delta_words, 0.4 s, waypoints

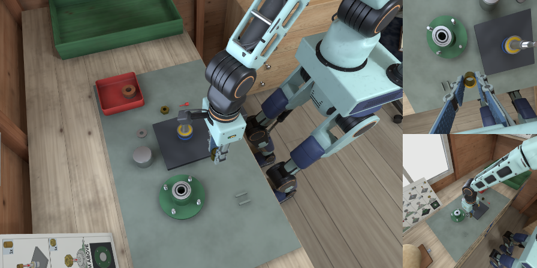R 57 614 323, -1 100 0, -36 0 93, 27. Base. Camera 748, 2 85 52, 100 -3 0

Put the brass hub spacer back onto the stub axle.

R left 40 up 53 away 49 tipaway 0 close 9 B500500500
